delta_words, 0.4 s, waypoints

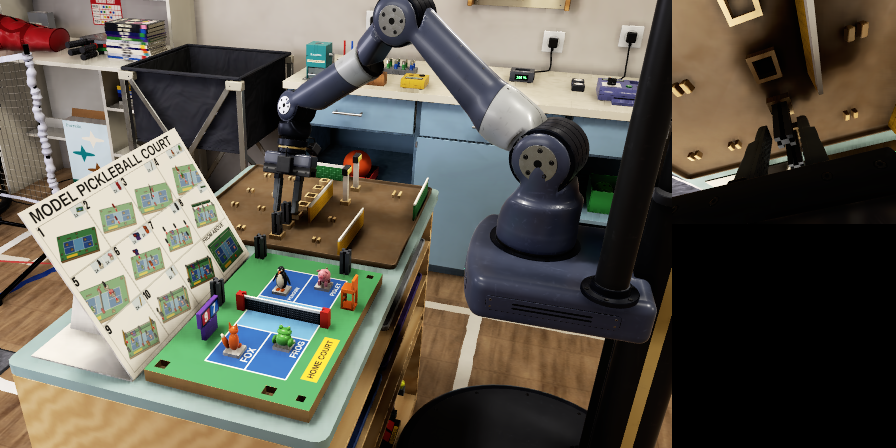R -106 602 1301, -11 93 -34, 95 0 -31, 32. Base. Camera 656, 1 44 90, 100 -1 0

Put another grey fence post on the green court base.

R right 0 tipaway 0 close 32 B500500500
